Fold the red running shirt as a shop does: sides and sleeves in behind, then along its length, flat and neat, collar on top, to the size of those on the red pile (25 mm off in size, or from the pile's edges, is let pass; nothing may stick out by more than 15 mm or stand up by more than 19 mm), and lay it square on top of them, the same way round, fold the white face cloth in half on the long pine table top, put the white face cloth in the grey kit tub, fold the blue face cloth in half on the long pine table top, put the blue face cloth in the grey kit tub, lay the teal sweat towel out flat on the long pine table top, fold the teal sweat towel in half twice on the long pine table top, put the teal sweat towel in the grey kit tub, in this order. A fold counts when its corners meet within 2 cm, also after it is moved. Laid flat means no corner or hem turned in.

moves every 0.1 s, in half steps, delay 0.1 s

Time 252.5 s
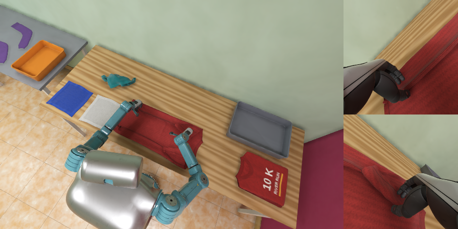C564 R556819361506600507569491572032t515524624i521571626m504571626e563768272 L458820416501600501457501410028t515475624i521432625m504432625e404780336

R503500505t500504500i500494500m500494500 L503500505t500496500i500504500m500505500
R503500505t500504500i500494500m500494500 L501500506t500496500i500504500m500505500
R505502504t500504500i500494500m500494500 L502498508t500496500i500504500m500505500
R506502506t500504500i500494500m500494500 L504498507t500496500i500505500m500505500
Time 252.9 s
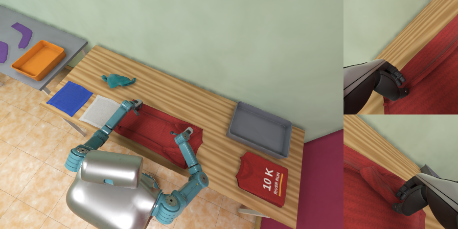C564 R557819363506600507569491572018t515529624i521563626m504563626e563767272 L459820417501600501457501410016t516469624i521437625m504438625e405780337

R505500504t500504500i500494500m500494500 L503500505t500496500i500505500m500505500
R503500505t500504500i500493499m500494499 L501502506t499496500i500505500m500505500
R505500504t500504500i500493499m500494499 L501500506t499495500i500505500m500505500
R506500506t500505500i500494500m500494500 L502500503t500495500i500505500m500505500
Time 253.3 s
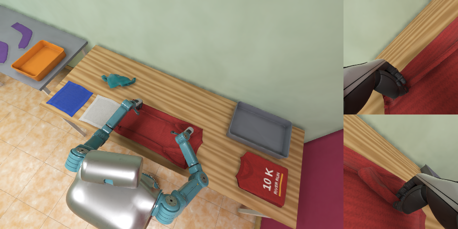C564 R558819363506600506569491572007t515534624i521555626m504556626e563767273 L459819419501600501457501410006t516465625i521443625m504444625e406779338

R506500506t500505500i500495500 Lt500495500i500505500m500506500
Rt500506500i500494499m500495500 Lt500494500i500506500m500506500
Rt500507499m500495499 Lt500494500i500506499
Rt500509497i499494498m500497498 Lt500493499i500506498
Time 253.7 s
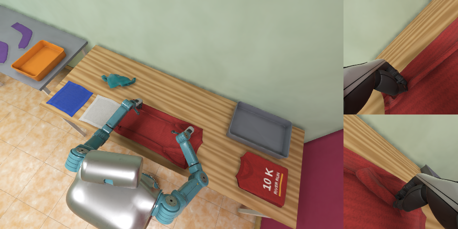C564 R559819364506600507569491572000t515535626i522550626m504550626e562767274 L460819419501600501457501410000t515460625i521448626m504451626e406779339

Rt502520493i498487495m500493497 Lt500491498i500506498m501504498
Rt503530487i497480491m501490494 Lt501482493i499511496m501508496
Rt504533485i497479489m501489494 Lt503473487i498517492m501511494
Ri497480490 Lt503469485i497520490m501512493
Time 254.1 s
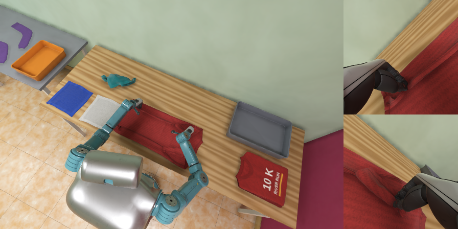C564 R559819364506600507569491572000t515536625i521549625m505548626e562767274 L460819419501600501457501410000t515457625i522451625m504452626e406779339

Lt505472486
hold
R499500498 L500498500
R498496497 L499496498
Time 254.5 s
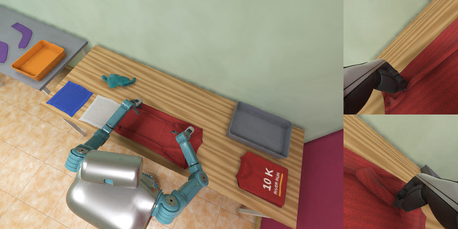C564 R559819364506600507569491572000t515537625i521549625m504548626e562767274 L460819419501600501457501410000t515456624i521451625m506454625e406779339

R497490495497500502500 L498492497
R496486493495500503500 L497488495498500501500
R495484491495500503500e510488501 L496486493
R495486491498500504500 L498486492
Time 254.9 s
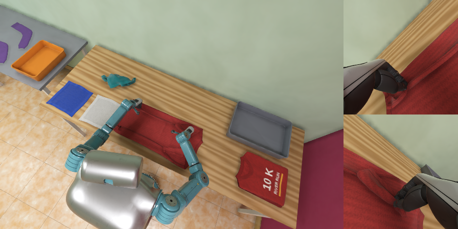C564 R558817363505600504569494572000t515537625i521549625m504548626e563766273 L459817418500600501457501410000t515456624i521451625m506454625e406779338

R495484491498500504500 L498488492
R495484491496500505500 L496488493
R495484491495500503500 L497486495
R495486491495500503500 L499488494
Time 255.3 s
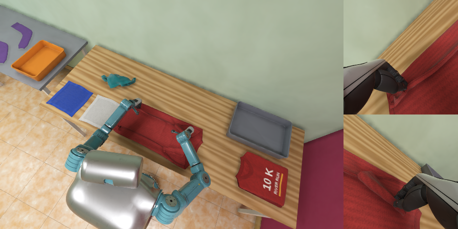C564 R557813361502600502569497573000t515537625i521549625m504548626e565765273 L458815417500600501457501410000t515456624i521451625m506454625e405779338

R496488493 L499490494
R498492497 L498494497
R499498498498500501500 L499496498498500501500
hold
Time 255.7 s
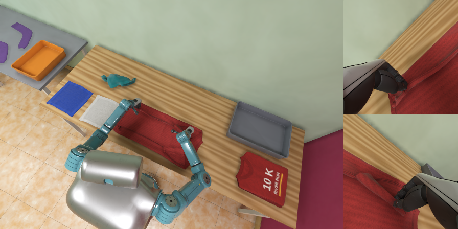C564 R556811360501600500569499573000t515537625i521549625m504548626e566764273 L458813416500600500457500410000t515456624i521451625m506454625e404779338

hold
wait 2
R499498498
L499500498
R497498495 L497498495
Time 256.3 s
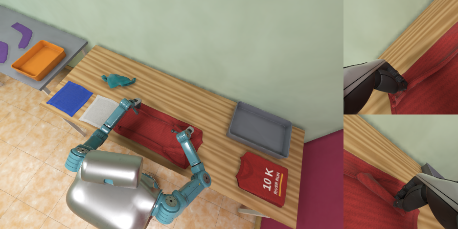C564 R556811360500600500569500573000t515537625i521549625m504548626e566764273 L458813416500600500457500410000t515456624i521451625m506454625e404779338

R495496491 L495496491
R494496487 L494496490
R493496485 L492496486
R491496485500498500500 L492498486
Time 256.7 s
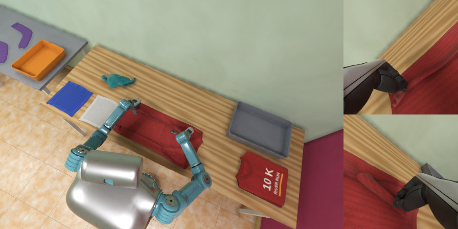C564 R555811358500600500569500573000t515537625i521549625m504548626e566764272 L457812414500600500457500410000t515456624i521451625m506454625e403780337

R491498485 L492498486
R493500485 L493498485
R493500485 L493500485
R493502485498498504500 L493502488498500501500
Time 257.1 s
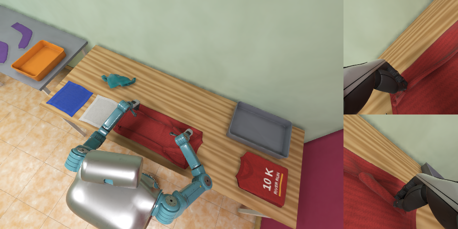C564 R554810355500600500568500573000t515537625i521549625m504548626e567765270 L455812411500600500457500410000t515456624i521451625m506454625e400781335

R492504486496498505500 L494504490494500501500
R492508486494498506500 L495508489492500502500
R492512486494500506500 L494512490493500504500
R494516487494500506500 L493516488493500504500
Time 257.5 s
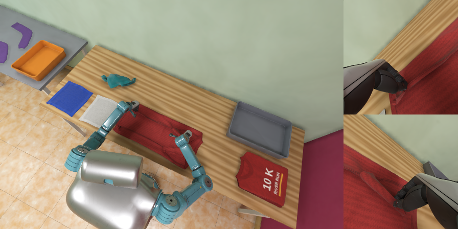C564 R552811351497600497567504574000t515537625i521549625m504548626e568765268 L454813408498600496457496410000t515456624i521451625m506454625e399781334

R494518487495498503500 L495516489493500504500
R495516489495498503500 L497516490495500503500
R495514491 L498514492497500502500
R497510495498500504500 L497510495496500500500
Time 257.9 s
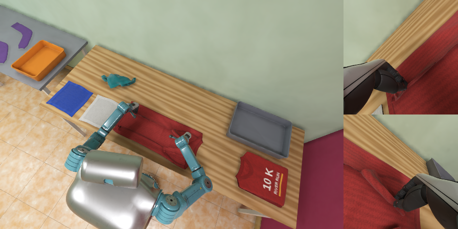C564 R550815349494600493566509574000t515537625i521549625m504548625e567766267 L453816406496600492457491410000t515456624i521451625m506454625e399782334

R498508497 L499506498
L500502500
hold
hold
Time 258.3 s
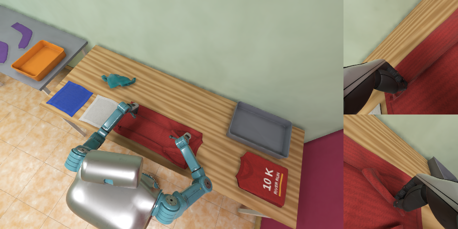C564 R550816348493599492566510574000t515537625i521549625m504548625e567767266 L453817405496599490457490410000t515456624i521451625m506454625e399782334

hold
R499500498
R497500495 L499502498
R497502490501500497500 L499502498503500501500
R497504490502500496500 L499502498504500500500
R494504490 L500502500503500498500
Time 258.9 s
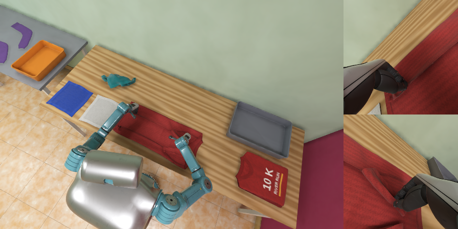C564 R550816348493599493566510574000t515537625i521549625m504548625e567767265 L452817405496599491457490410000t515456624i521451625m506454625e399782333

R495504491502500499500 L500502500
R498504492502500499500e506498494 L499504498502500499500
R496502493
L500502500502500499500
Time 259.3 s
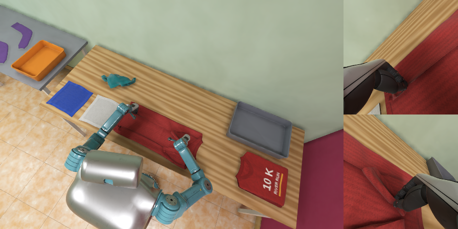C564 R549817345495600494567507574000t515537625i521549625m504548625e568767264 L453818405497600493457492410000t515456624i521451625m506454625e398783332

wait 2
L500500500
hold
Rt504528488i497483492m501493496 Lt503476488i498517492m499507495
R500502500502500499500t502512495i499498498m500505499 Lt502493496i499503498m499495499
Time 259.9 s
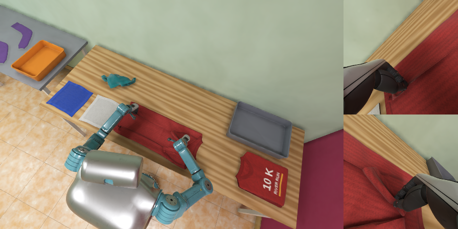C564 R548817345495600494567507574000t515537625i521549625m504548625e568767264 L453818405497600494457493410000t515456624i521451625m506454625e398783332

Rt500492499i500515500m499521502 Lt501511500i501487501m499481503
Rt500485499i499521500m499521500 Lt502520501i501486500m500479501
Rt500482500i499519500m500517499 Lt501518501i500484500
Rt500489501m500507499 Lt500512501m500492499
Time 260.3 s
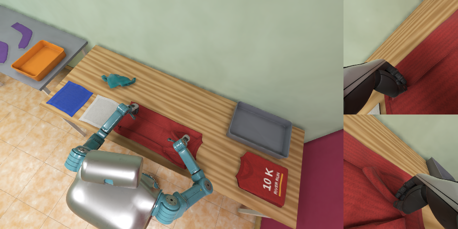C564 R548817345496600495567507574008t515535624i522557625m504561626e568767263 L452818405497600494457493410001t514459623i521445626m504443626e398783332

Rt500497501i500504500m500502500 Lt500505500
hold
Rt500501500
hold
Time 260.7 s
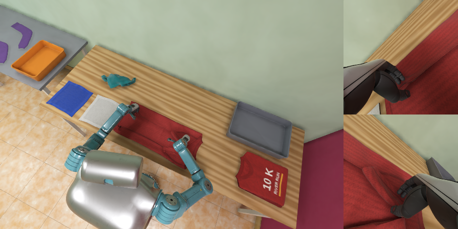C564 R548817345496600495567507574035t515521625i521572625m504572625e568767263 L452818405497600494457493410028t515475625i521432626m504431625e398783332

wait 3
R500498500
L500498500502500499500
R500498500502500499500
hold
R500498500 L500498500502500499500
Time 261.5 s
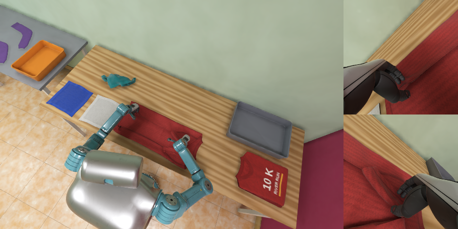C564 R548817345496600496567506574034t515522625i521572625m504572625e568767263 L453818405498600494457494410029t515475624i521431626m504431625e398783332

R500496500502500496500 L499496498
R500492500504502495500 L499492498502500499500
R499488503506504494500 L499488498504500500500
R501482506506506494500 L498482497
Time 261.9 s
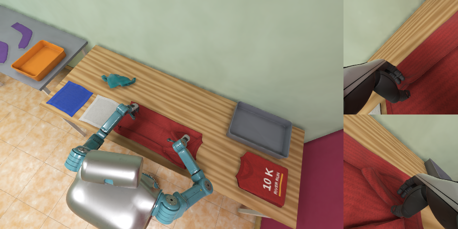C564 R548816345498600497567503574034t515522625i521572625m504572625e568767263 L452817405498600496457495410029t515475624i521431626m504431625e397783331

R501476506506506494500 L497478495503500498500
R502472508506506494500 L497472495503500498500
R501472509506504494500 L497472495
R501476509506504494500 L500474496502500499500
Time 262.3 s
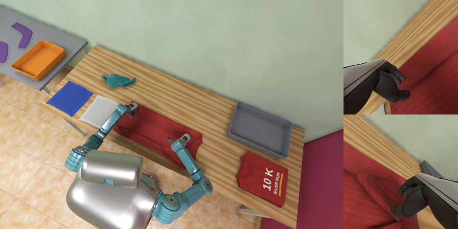C564 R549811346502600502570497571034t515522625i521572625m504572625e568767264 L452812404499600499457498410029t515475624i521431626m504431625e396783331

R501480506 L500482496502500499500
R500488504502502499500 L499488498
R501494502 L497494499
R500498500 L500496500
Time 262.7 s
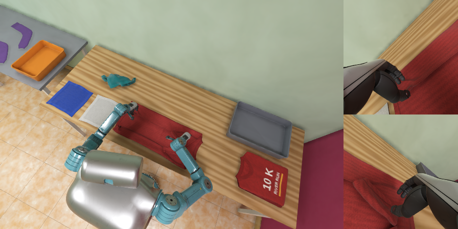C564 R549807348505600504571493570034t515522625i521572625m504572625e567767266 L452808403500600500457500410029t515475624i521431626m504431625e395783331

hold
hold
hold
R502500503502500499500
R504500507 L499500498
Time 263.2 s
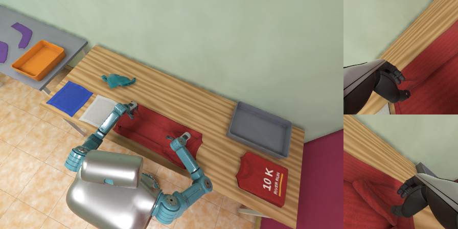C564 R549807348505600505572493569034t515522625i521572625m504572625e567767266 L452808403500600500457500410029t515475624i521431626m504431625e395783331

R505502511501500497500
R508502516502500496500 L498500497
R512502523504502495500 L497500495
R513502529506502494500 L497500495
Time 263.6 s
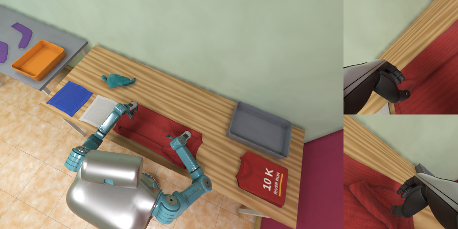C564 R551807351507600506572491569034t515522625i521572625m504572625e567767267 L451808403500600500457500410029t515475624i521431626m504431625e395783331

R514504534508502493500e494494518 L496500493502498499500
R516504535508502493500 L496500493
R515506533508502493500 L495500491
R513508529509502492500 L495500489
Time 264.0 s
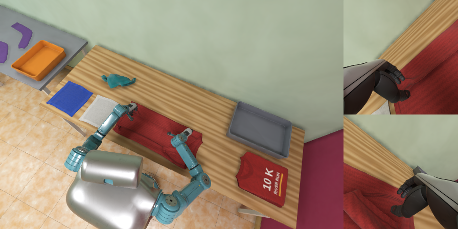C564 R554808358512599511572484567034t515522625i521572625m504572625e565766270 L451808401500600501457501410029t515475624i521431626m504431625e394784329

R510510520508502490500i500499500 L494500487
R506510513506502491500 L494500487500498500500
R502514508504500495500 L494500487
R503518505503500498500 L493500485
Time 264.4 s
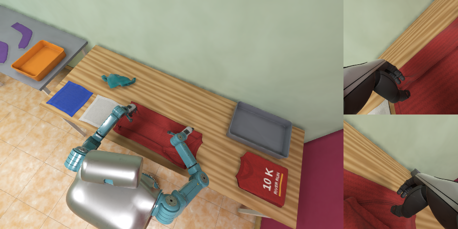C564 R556810362518597515572476565034t515522625i521571625m504572625e563767273 L449808399500600501458501409029t515475624i521431626m504431625e392785328

R502522503 L493498485502500499500
R501524502 L493500485502498499500
R500522500 L493500485
R500518500 L493500485
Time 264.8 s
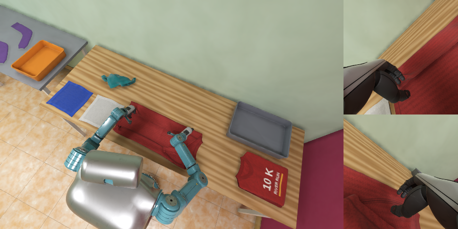C564 R557815363518597516572475565034t515522625i521571625m504572625e562768272 L448807396501600502459502409029t515475624i521431626m504431625e390786325

R497512499 L492498486
R492504495 L493498488500498500500
R486500488 L494500487
R479502480 L493500485500498500500
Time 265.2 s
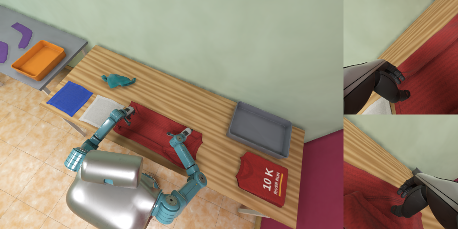C564 R556816362518597517572475565034t515522625i521571625m504572625e561769272 L447807393501600502460502408029t515475624i521431626m504431625e389786323

R473502474 L493498485
R472500473e501504490 L493500485502498499500
R472500473 L493500485
R473500474 L493498485
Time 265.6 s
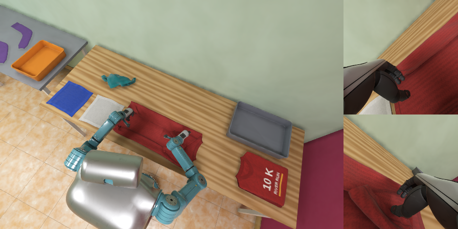C564 R550817357518597517572475565034t515522625i521571625m504572625e561771270 L445807390501600502461503408029t515475624i521431626m504431625e387787320

R471500475 L493500485
R474500476 L493500485500498500500
R473502474 L492500486
R473500474 L492500486
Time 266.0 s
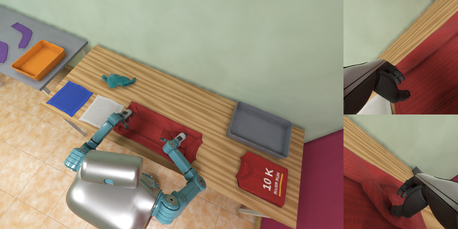C564 R544817352518597517572475565034t515522625i521571625m504572625e560773267 L444807387501600503462503408029t515475624i521431626m504431625e385787317

R471500475 L493500488502498499500
R472500477 L494498487
R475500478e498504497 L493498485
R477498477 L493500485
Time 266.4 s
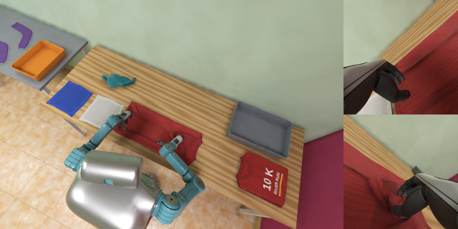C564 R539816347518597517572475565034t515522625i521571625m504572625e559775265 L442807384502600504463504407029t515475624i521431626m504431625e384788314

R477494477 L493500485500498500500
R478488479 L493500485
R481484481 L493500485
R485482483498498501500 L494500487
